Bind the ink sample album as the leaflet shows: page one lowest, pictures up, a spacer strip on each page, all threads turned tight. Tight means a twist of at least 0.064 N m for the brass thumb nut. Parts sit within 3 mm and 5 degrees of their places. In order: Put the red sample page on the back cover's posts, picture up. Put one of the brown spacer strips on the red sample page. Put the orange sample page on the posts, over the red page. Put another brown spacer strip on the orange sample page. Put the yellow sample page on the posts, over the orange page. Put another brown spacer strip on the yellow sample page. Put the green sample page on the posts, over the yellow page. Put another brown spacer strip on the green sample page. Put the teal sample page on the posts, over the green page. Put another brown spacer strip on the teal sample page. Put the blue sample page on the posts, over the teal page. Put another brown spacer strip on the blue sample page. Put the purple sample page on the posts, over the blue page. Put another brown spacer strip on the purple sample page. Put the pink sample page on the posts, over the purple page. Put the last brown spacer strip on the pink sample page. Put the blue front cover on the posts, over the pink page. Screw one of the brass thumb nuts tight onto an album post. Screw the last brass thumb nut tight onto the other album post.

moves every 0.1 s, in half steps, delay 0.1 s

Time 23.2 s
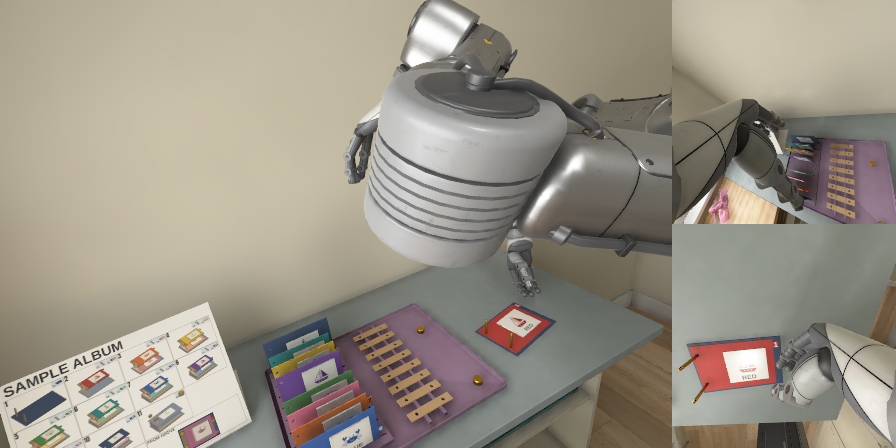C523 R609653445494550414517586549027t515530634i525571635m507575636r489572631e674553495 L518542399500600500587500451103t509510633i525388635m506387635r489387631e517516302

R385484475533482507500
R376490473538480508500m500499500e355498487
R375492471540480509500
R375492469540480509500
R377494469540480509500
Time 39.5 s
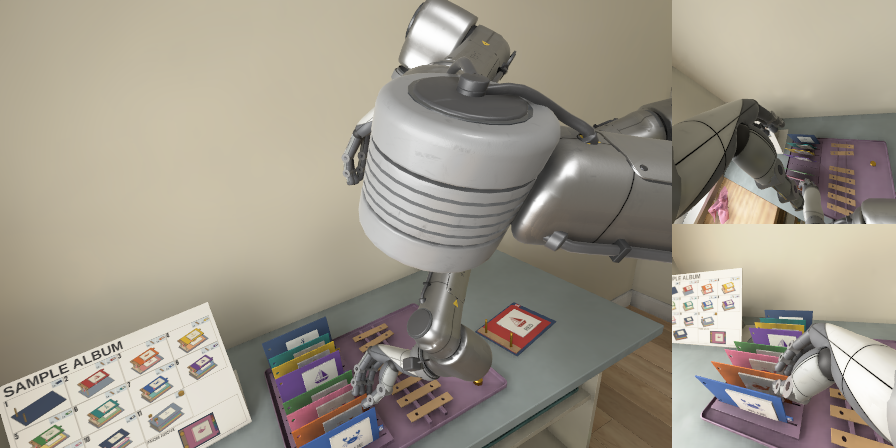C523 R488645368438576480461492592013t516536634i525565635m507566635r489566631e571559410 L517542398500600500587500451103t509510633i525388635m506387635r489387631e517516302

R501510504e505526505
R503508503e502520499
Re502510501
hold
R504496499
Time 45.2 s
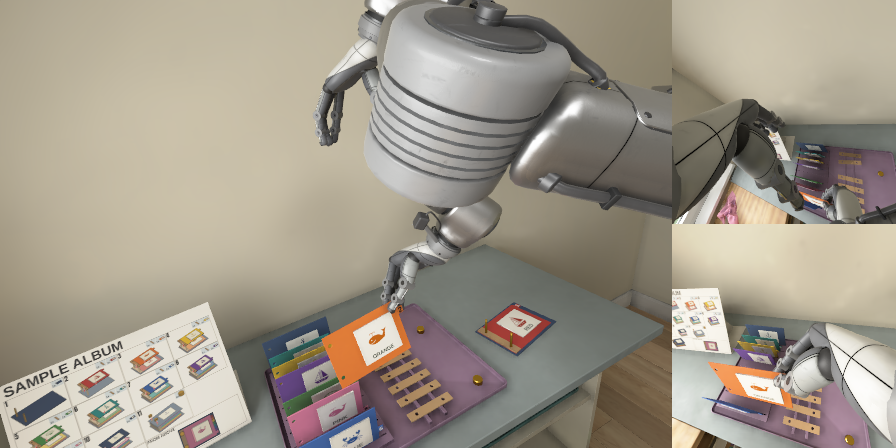C523 R512603386451578460464524590000t517544634i525556636m506557635r488557631e585535451 L507519402501600500587499451103t509510633i525388635m506387635r489387631e521507307

R594474567467502480500t499520492 L459392518
R594506569467500478500t499520492r501498499 L468418511
R594532569467500478500t499520492 L479446506
R596550568465502479500t499520492 L488474501
R596556568465502479500t499520492r500499500 L498490499
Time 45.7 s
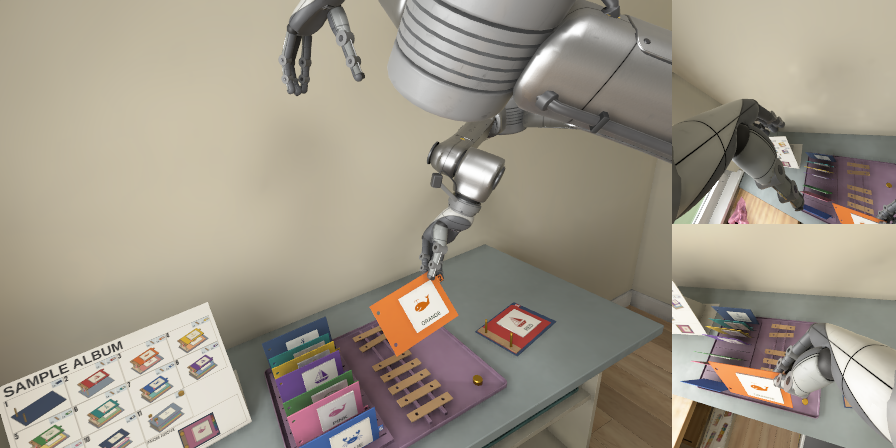C523 R536603403464571439473555579000t517544634i525556636m506557635r489557631e610537477 L498497405501600500587499451103t509510633i525388635m506387635r489387631e528496318

R596560568466500476500t499520492
R598560568466500476500t499520492
R598560568467502478500t499520492r500498499
R596560568465502481500t499520492
R596560568465502479500t499520492e617534517
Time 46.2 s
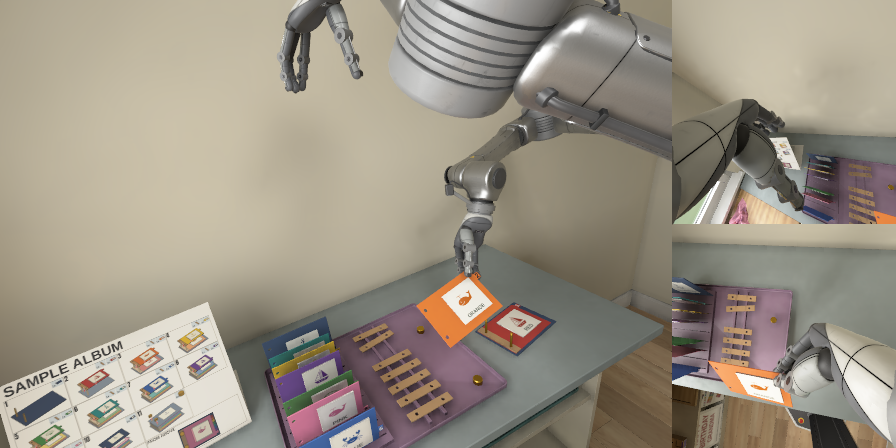C523 R562618421476555420488580559000t517544634i525556636m506557635r489557631e643549493 L498497406500600500587500451103t509510633i525388635m506387635r489387631e528495318

R596560568467502478500t499520492e604530508
R591558565467502480500t499520492r500499500e590532501 Le502496501
R588556560470502482500t499520492
R579550552473502485500t499520492
R569546545477500486500t499520492r500498499
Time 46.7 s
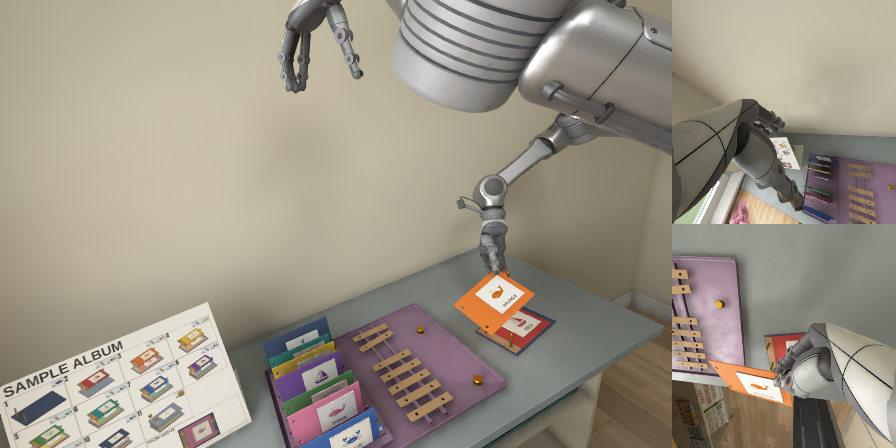C523 R586633439482534408506594534000t517544634i525556636m506557635r489557632e671556495 L498497406500600500587500451103t509510633i525388635m506387635r489387631e529494317

R556540536480500487500t498520492m500497498
R548536530485502490500t498520492
R538534523488502493500t498520492
R527530515492500494500t498520492r500499500
R517526508495500495500t498520492
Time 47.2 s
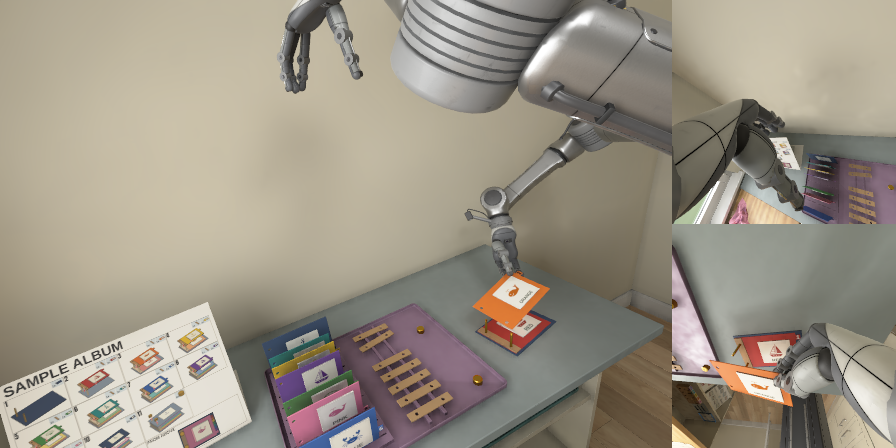C523 R600644448484520403516597518000t517544634i525557636m507557634r489557632e680563493 L498497406500600500587500451103t509510633i525388635m506387635r489387631e529494317

R509518504t498520492
R504512499t498520492r500498499
R503506497t498520492r500497499
R501502498t498520492r500498499
Rt498520492
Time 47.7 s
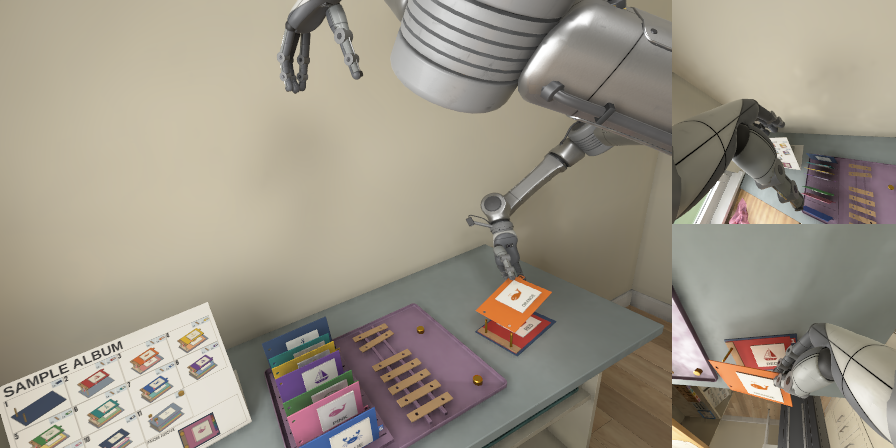C523 R601647449484519403517597517000t517544634i525557636m507557634r489557632e680566493 L498497406500600500587500451103t509510633i525388635m506387635r489387631e529494317

Rt498520492
Rt498520492
Rt498520492
Rt498520492
R501498496t498520492
R498498492t498520492 L502496493
Rt498520492
Rt498520492 L502498493
R501496496t498520492m500497499
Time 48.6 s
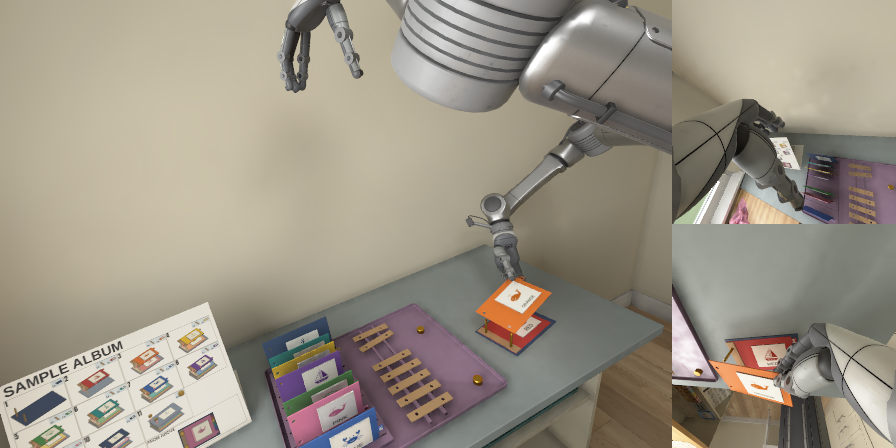C523 R600647449484520403517597517000t517544634i525557636m507557634r489557632e679566493 L498497405500600500587500451103t509510633i525388635m506387635r489387631e529494317

Rt498520492
R501498498t498520492
R501502498498498499500t498520492
R503508497496498499500t497520492
R503512497494500500500t497520492
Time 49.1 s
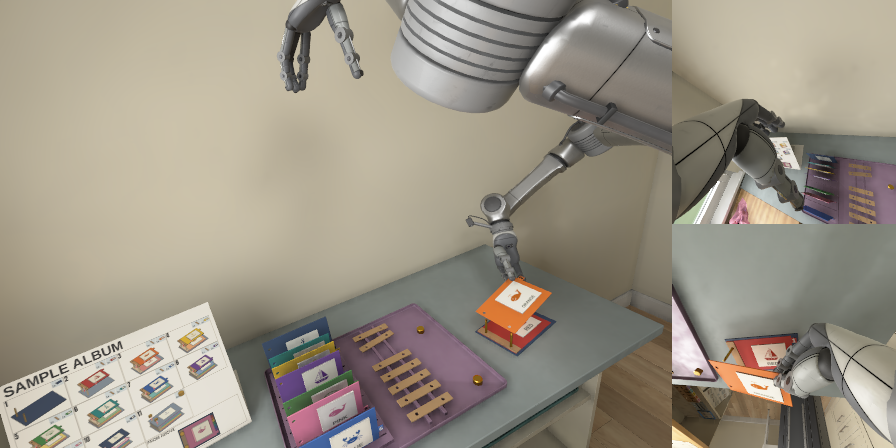C523 R600647448485519403517597516000t517544634i525557636m507557635r489557632e679566493 L498497405500600500587500451103t509510633i525388635m506387635r489387631e529494317

R505516496494500500500t497520492
R503516497t497520492
R501514498t497520492
R501512498t497520492
R501512496t497520492
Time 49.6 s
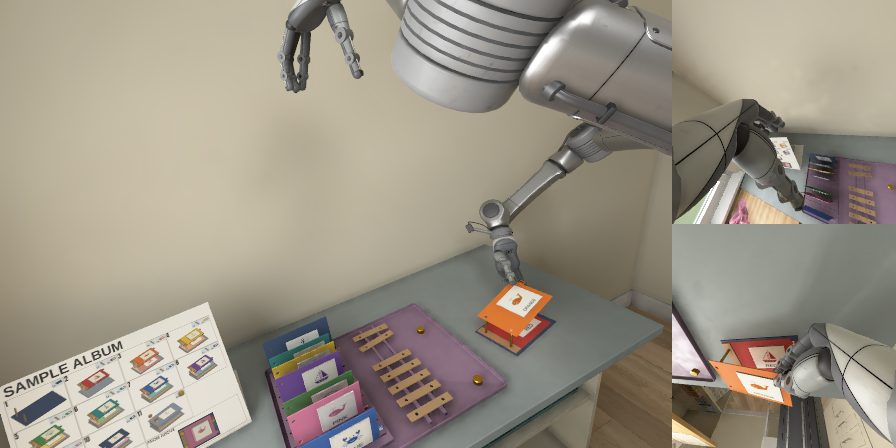C523 R601651448485515402518598512000t517544634i525557636m507557635r489557632e678570492 L498497405500600500587500451103t509510633i525388635m506387635r489387631e529494317

R501514498t497520492
R501516498t497520492
R499518498t497519492
R499520496t497519492r500499500e483514499
R501522498t497520492
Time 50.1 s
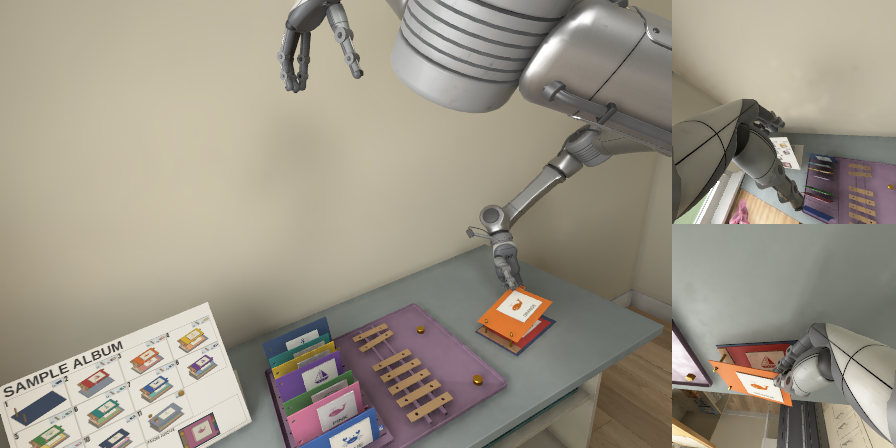C523 R601656448485515402518598512000t517544634i525556636m507557635r489557632e677573491 L498497405500600500587500451103t509510633i525388635m506387635r489387631e529494317

R501520498t497519492
R501516498t497519492r500497499
R501512498t497519492
Rt497519492
Rt497519492
